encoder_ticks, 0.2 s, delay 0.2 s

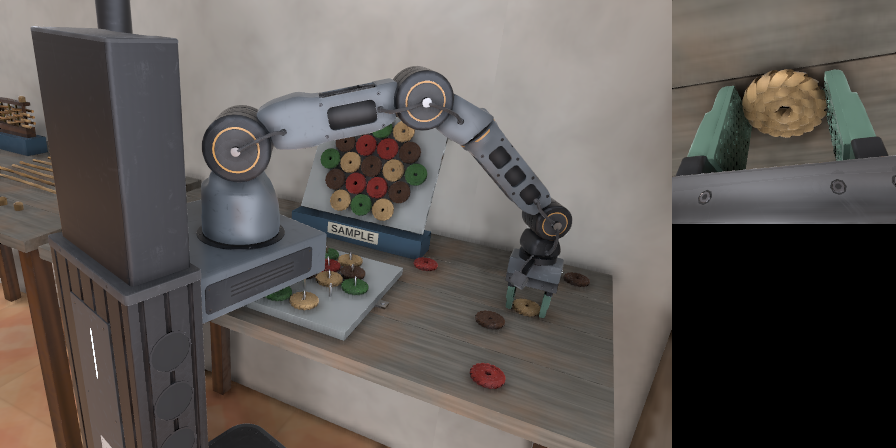R joints 44 67 67 0 46 -60, 467 -398 16, 0 0 -100, -26 97 0, 53. Torso joints 556. Base. Camera -471 -689 524, 70 61 -37, 67 -74 6
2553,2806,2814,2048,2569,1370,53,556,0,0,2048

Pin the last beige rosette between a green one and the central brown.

2552,2766,2841,2048,2581,1377,44,556,0,0,2048
